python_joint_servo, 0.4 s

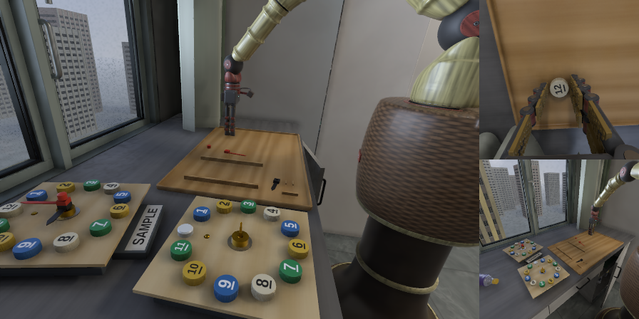R joints 11 50 27 61 0 43 -23, 730 -138 29, -1 0 -100, -20 98 0, 39. Torso joints 263. Base. Camera 300 835 334, 34 -86 -39, -92 -38 5
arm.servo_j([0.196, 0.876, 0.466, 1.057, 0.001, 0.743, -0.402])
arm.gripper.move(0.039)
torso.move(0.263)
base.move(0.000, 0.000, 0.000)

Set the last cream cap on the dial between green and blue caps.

arm.gripper.move(0.028)
